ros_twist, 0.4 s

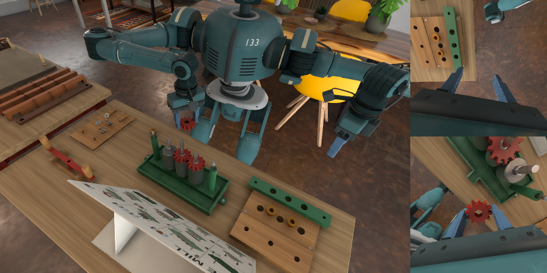R 334 -74 957, 0 0 -100, 79 -61 0, 56. L 310 386 1027, 1 0 -100, -91 41 -1, 68. Base. Camera 846 181 1475, -66 -24 -72, -38 92 5

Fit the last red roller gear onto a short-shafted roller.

right_twist: {linear: {x: 0.084, y: -0.004, z: 0.089}, angular: {x: 0.01, y: 0.00, z: 0.35}}
right_gripper: {position: 0.046}
left_twist: {linear: {x: 0.000, y: 0.000, z: 0.000}, angular: {x: 0.00, y: 0.00, z: 0.00}}
left_gripper: {position: 0.068}
cmd_vel: {linear: {x: 0.000, y: 0.000}, angular: {z: 0.000}}
